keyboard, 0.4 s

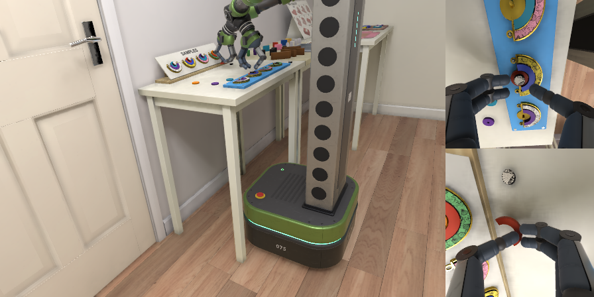R -12 260 1539, -12 99 8, 83 14 -53, 1, tips 0 -10 130, 12 8 131, -12 8 131. L 100 250 1258, 0 100 -1, 71 0 -70, 28, tips 0 23 129, 12 -22 131, -12 -22 131. Base. Camera 1087, -4 44 90, 100 9 0

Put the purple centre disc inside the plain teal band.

R> d73 r15 s39 i1 e9 j1 x1 L> a48 r9 s17 q12 x1
